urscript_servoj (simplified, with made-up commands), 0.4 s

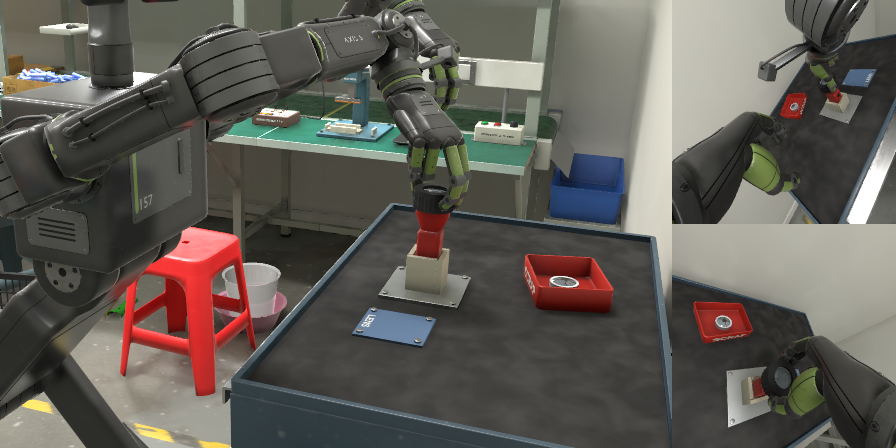R joints 117 0 -95 76 81 -104 105, 511 31 142, 0 -1 -100, 82 -57 1, 49, tips 15 15 124, 24 79 125, 6 79 125, -10 42 56, -22 41 51. L joints 118 63 -76 107 101 -86 21, 434 244 226, 3 -2 -100, -88 47 -4, 52, tips 15 -13 124, 24 -80 125, 6 -80 125, -10 -40 66, -21 -39 59. Torso joints 376. Base. Camera 747 -983 458, -33 88 -33, 93 36 3
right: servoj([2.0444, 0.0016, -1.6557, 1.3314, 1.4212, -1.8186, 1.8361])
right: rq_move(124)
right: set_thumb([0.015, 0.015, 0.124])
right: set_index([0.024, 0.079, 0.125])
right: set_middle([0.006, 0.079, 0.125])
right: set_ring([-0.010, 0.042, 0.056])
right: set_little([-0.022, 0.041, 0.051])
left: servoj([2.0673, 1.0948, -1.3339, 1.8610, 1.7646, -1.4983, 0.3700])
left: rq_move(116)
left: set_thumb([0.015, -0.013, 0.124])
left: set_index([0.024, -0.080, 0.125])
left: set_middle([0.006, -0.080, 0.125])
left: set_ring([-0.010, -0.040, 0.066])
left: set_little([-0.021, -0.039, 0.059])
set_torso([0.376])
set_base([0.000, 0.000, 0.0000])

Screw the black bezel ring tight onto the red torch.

right: servoj([2.0398, -0.1504, -1.6993, 1.0618, 1.5143, -2.0132, 2.0996])
right: rq_move(164)
right: set_thumb([0.017, 0.032, 0.122])
right: set_index([0.023, 0.071, 0.125])
right: set_middle([0.006, 0.071, 0.124])
right: set_ring([-0.010, 0.043, 0.056])
right: set_little([-0.021, 0.041, 0.051])
left: servoj([2.0706, 1.0904, -1.3330, 1.8605, 1.7651, -1.5010, 0.3741])
left: set_thumb([0.014, -0.013, 0.124])
left: set_index([0.024, -0.081, 0.125])
set_base([0.000, 0.000, 0.0001])
